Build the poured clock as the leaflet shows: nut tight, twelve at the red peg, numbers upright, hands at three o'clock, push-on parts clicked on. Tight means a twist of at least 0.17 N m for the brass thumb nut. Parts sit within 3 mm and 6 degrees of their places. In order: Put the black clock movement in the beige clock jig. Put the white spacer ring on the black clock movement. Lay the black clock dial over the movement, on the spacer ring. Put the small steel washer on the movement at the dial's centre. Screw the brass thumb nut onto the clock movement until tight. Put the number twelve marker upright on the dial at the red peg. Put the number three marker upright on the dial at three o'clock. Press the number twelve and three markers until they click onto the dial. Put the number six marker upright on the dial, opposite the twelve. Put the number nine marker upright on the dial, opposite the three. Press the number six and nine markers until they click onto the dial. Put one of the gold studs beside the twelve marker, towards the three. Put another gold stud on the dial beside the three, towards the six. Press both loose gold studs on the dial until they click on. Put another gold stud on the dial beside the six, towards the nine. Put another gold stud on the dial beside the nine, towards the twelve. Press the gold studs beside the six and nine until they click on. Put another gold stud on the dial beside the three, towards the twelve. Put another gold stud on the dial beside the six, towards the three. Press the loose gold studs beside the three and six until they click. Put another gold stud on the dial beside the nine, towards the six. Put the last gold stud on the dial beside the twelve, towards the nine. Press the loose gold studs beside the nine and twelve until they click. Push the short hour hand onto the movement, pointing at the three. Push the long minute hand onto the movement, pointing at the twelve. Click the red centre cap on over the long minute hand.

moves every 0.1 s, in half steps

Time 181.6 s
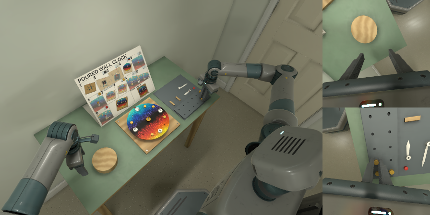C555 R583747442500600500451500587014e665668421 L433711319500600500536500407080e429640233

R498466495
R486446486
R470440472
R446452450
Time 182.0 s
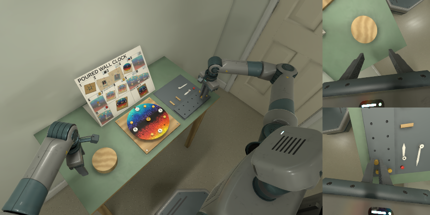C555 R579738439500600500451500587014e664666422 L433711319500600500536500407080e429640233

R425470432
R413486418
R408490415e406514533
R406490414e401512531
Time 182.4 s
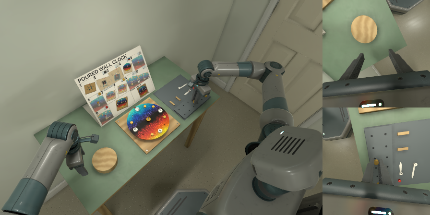C555 R564735425500600500451500587014e651669427 L432711319500600500536500407080e429640233

R406490414e393512529
R406492414e387514524
R406492414
R406492414
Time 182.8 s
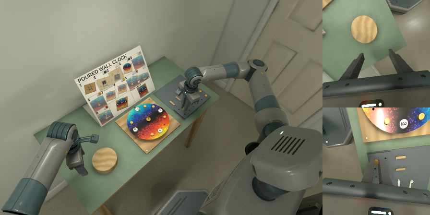C555 R547734410501600500451500587014e632670432 L432711319500600500536500407080e429640233

R406492414
R405492416
R409492417
R417494424
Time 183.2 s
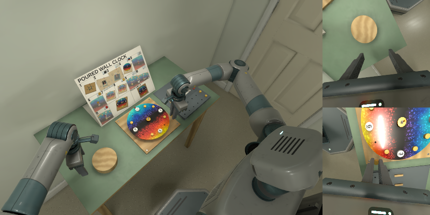C555 R530733396501600500451500587014e609673432 L432711318500600500536500407080e429640233

R432498436e406504488
R456510458
R478520479
R494520493
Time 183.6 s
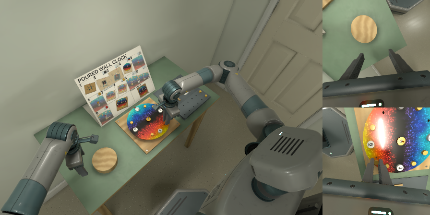C555 R523735389501600500451500587014e596674430 L432711318500600500536500407080e429640233

R499510497
hold
hold
R503498499
hold
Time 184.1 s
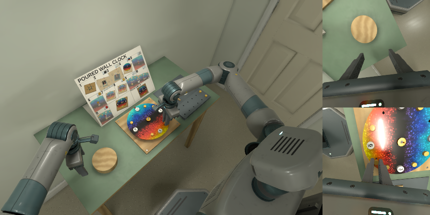C555 R522736389500600500451500587014e596675430 L432711318500600500536500407080e429640233

hold
hold
R504500501
hold
hold
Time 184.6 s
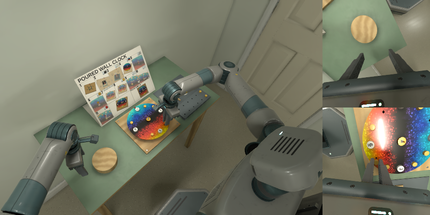C555 R523736389500600500451500587014e596675430 L432711318500600500536500407080e429640233

R503498499
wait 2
R497502497
R492508493
R492510493
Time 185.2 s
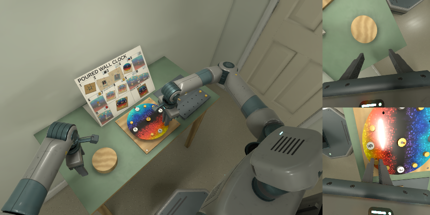C555 R522737388500600500451500587014e596676430 L432711318500600500536500407080e429640233

R496512494
R499512497
R503514499
R503510499
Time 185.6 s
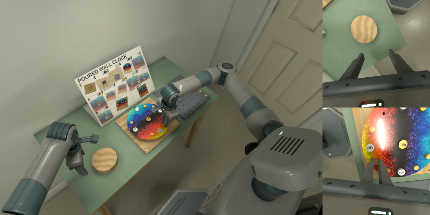C555 R521739388500600500451500587014e595677430 L432711318500600500536500407080e429640233

hold
hold
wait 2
R502500501500500500511
hold
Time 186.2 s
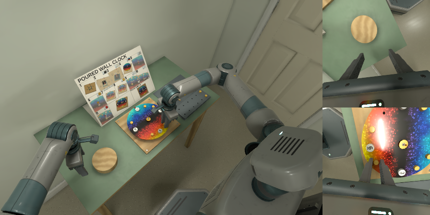C555 R521740388500600500451500587025e595678430 L432711318500600500536500407080e429640233

hold
hold
R501496498
R501484498
R500472500500500500540
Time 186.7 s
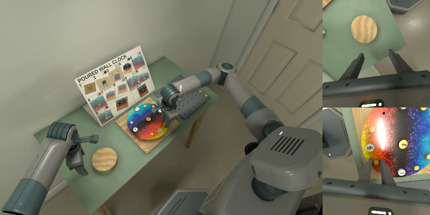C555 R521739388500600500451500587025e595677430 L432711318500600500536500407080e429640233

R496470511500500500540
R488476527500500500540
R475486550500500500540
R464494568500500500540
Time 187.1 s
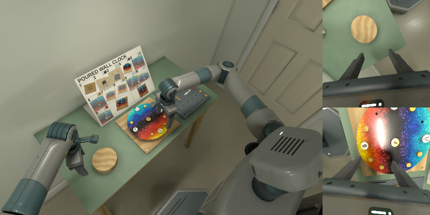C555 R518735394501600500451501587110e594675430 L432711318500600500536500407080e429640233

R462502567499500502525
R470506553
R484516530
R495524513502500501500
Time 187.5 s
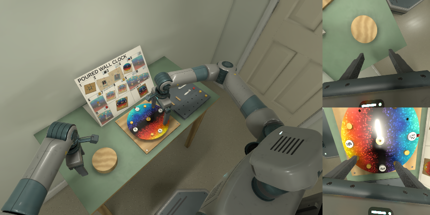C555 R513737402500600499451501587124e594675430 L432711318500600500536500407080e429640233

R501530503
R503530499
R503538499
R503546499
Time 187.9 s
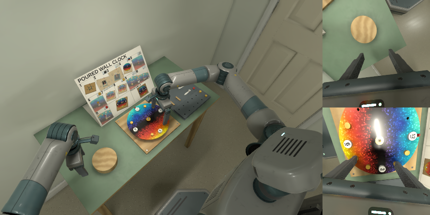C555 R513738403500600500451500587123e594676430 L433711318500600500536500407080e429640233

R503546499
hold
hold
R503530499
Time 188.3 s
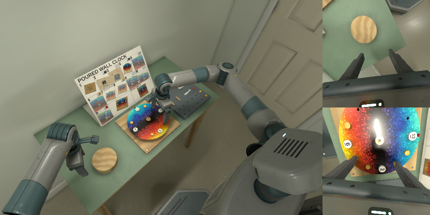C555 R513738403500600500451500587123e593676429 L433711318500600500535500407080e429640234

R504510500
R507478503
R517446511500500500460
R539430527500500500460
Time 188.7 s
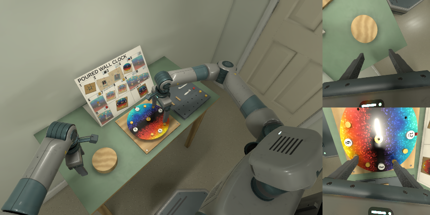C555 R514734404500600500451500587098e594674430 L432712319500600500536500407080e429640233

R565440543500500500460
R584472561500500500460e592478515
R596496574500500500460e607484512
R600508580500500500480e615494507
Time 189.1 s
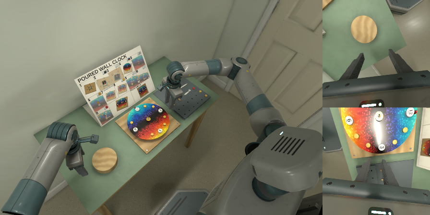C555 R529729415500600500451500587024e609669433 L432711318500600500536500407080e429640233

R603510579e611496501
R603510579
R603510579
R603510579
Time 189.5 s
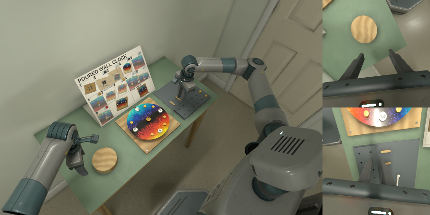C555 R547731429500600500451500587025e630669432 L432711318500600500536500407080e429640233

R600510580
R601510578
R603510579
R603510579
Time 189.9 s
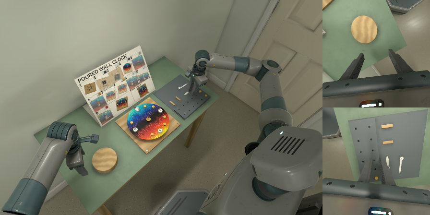C555 R565733444500600500451500587025e647668428 L432711319500600500536500407080e429640233

R599510578
R591512570
R576514558
R550524538
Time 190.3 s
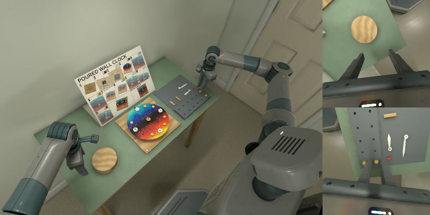C555 R580736456500600499451500587025e658667424 L433711319500600500536500407080e429640233

R527528519
R511522506
hold
hold
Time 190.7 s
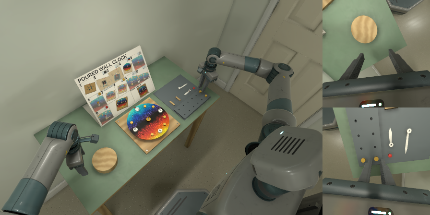C555 R582739458500600500451500587025e660667423 L433711319500600500536500407080e429640233

hold
hold
hold
R497498497
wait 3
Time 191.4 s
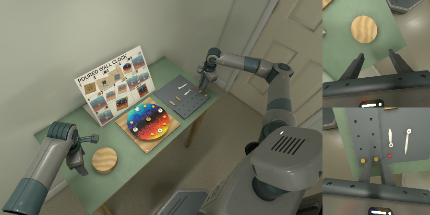C555 R582739458500600500451500587025e660667424 L433711319500600500536500407080e429640233

R500512496
R500528496
R500538496e492504504
R501534498
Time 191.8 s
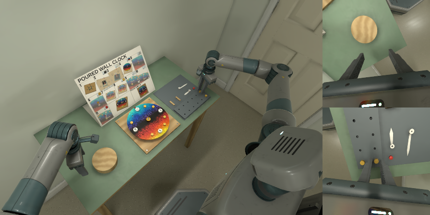C555 R582744457500600500451500587025e660668424 L433711319500600500536500407080e429640233

R501522498
hold
hold
R501498498500500500482
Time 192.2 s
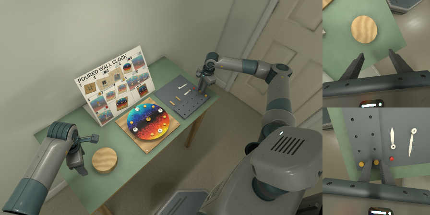C555 R582746457500600500451500587020e659668424 L433711319500600500536500407080e429640233

hold
hold
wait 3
R501480498
R498462495
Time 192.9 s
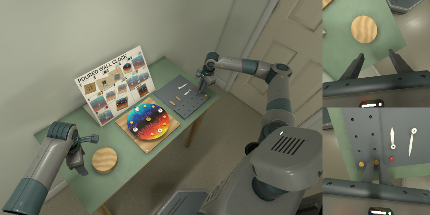C555 R582746457500600500451500587014e659668424 L433711319500600500536500407080e429640233

R485442482
R466438464
R439450441
R420470421
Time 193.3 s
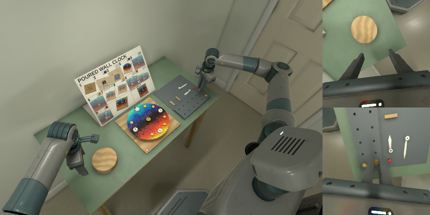C555 R577736452500600500451500587014e657667425 L433711319500600500536500407080e429640233

R406486408
R403492404
R403492404
R403492404
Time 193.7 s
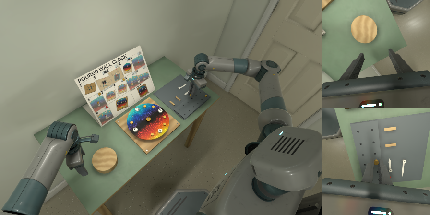C555 R560735436500600500451500587014e644669429 L432711319500600500536500407080e429640233

R404492402e399508520
R404494402
R406494403
R403494404
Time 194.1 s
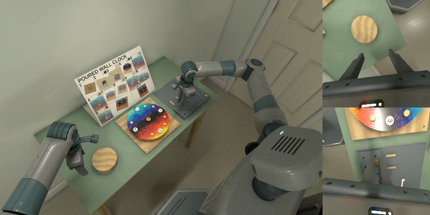C555 R542734419501600500451500587014e626671432 L432711319500600500536500407080e429640233

R403492404
R403492404
R405492405
R403492404e372504482
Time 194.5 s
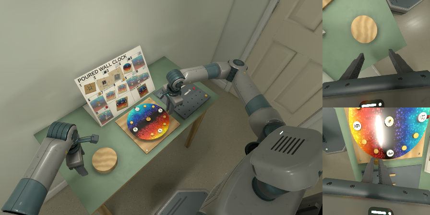C555 R525733403501600500451500587014e604673432 L432711319500600500536500407080e429640233

R403492404e370500475
R405492405
R406494403
R407494406
